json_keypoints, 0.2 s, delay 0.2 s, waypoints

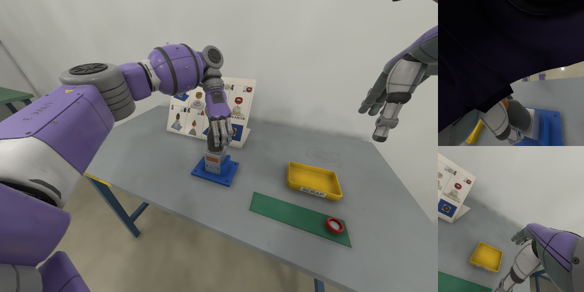R 533 -62 1111, 0 0 -100, 100 0 0, 96, tips 15 -12 123, 21 106 124, 4 106 125, -13 107 122. L 520 267 972, 1 -1 -100, 66 75 0, 64, tips 15 -7 124, 21 -87 126, 3 -86 126, -12 -87 122. Base. Camera 187 46 1226, 68 43 -59, 53 -85 0
{"right": {"points": [532.8, -61.8, 1230.9, 474.9, -61.9, 1110.8, 590.9, -61.9, 1110.9], "thumb": [14.9, -12.1, 123.1], "index": [21.1, 105.6, 124.2], "middle": [3.9, 106.3, 125.3], "ring": [-12.5, 106.7, 121.6]}, "left": {"points": [518.4, 267.7, 1092.0, 547.6, 298.4, 972.0, 491.8, 234.9, 972.0], "thumb": [14.9, -7.1, 124.5], "index": [21.5, -86.8, 125.6], "middle": [3.4, -86.3, 125.5], "ring": [-12.3, -86.9, 121.8]}, "base": [0.0, 0.0, 0.000]}

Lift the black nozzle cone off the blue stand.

{"right": {"points": [532.8, -62.0, 1230.8, 474.9, -61.9, 1110.8, 590.9, -62.0, 1110.8]}, "left": {"points": [519.3, 266.6, 1092.4, 555.0, 275.2, 972.3, 483.4, 257.2, 972.4], "thumb": [14.9, -14.9, 124.5], "index": [21.3, -80.6, 125.6], "middle": [4.2, -79.4, 125.6], "ring": [-12.3, -79.8, 121.8]}, "base": [-0.3, 0.0, 0.000]}
